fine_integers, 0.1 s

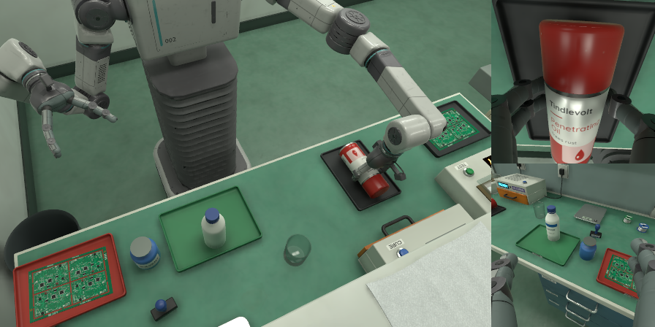R 423 -374 270, 84 37 -39, 44 -89 11, 126, tips 0 -75 146, 12 74 147, -12 74 147. L 692 340 38, -14 0 -99, 0 -100 0, 59, tips 0 41 146, 12 -35 146, -12 -35 146. Camera 1022 -248 886, -50 25 -83, 41 91 3
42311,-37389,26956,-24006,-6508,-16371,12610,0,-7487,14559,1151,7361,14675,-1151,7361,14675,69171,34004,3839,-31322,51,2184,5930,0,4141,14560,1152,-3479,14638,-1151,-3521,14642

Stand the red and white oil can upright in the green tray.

42311,-37409,26942,-23999,-6509,-16382,12610,0,-7487,14559,1152,7360,14675,-1151,7361,14675,69187,33956,3886,-31333,55,2177,4289,0,241,13260,1151,-579,13838,-1151,-621,13842
